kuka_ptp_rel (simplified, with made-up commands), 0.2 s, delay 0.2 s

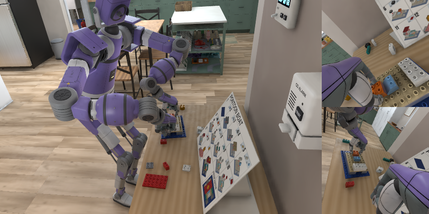R joints 80 70 -63 100 107 -60 -50, 455 -260 134, -7 3 -100, 35 94 0, 0, tips 21 44 80, 17 48 124, 6 43 74, -10 40 66. L joints 104 9 -116 116 41 -102 142, 384 -5 57, 1 2 -100, -90 -44 -2, 15, tips 15 -27 124, 16 -68 125, 6 -46 63, -10 -44 55. Torso joints 415. Base. Camera 789 -979 761, -37 77 -52, 92 39 -7

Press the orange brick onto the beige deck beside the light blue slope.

R: PTP_REL {A1 0.01, A2 -0.03, A3 0.01, A4 -0.06, A5 0.02, A6 -0.03, A7 -0.03}
L: PTP_REL {A1 -0.59, A2 -0.18, A3 -0.38, A4 -0.80, A5 -0.61, A6 0.44, A7 -0.07}
L: GRIP(0.4)
L: SET_thumb({thumb_x 0.9, thumb_y -0.5, thumb_z -0.6})
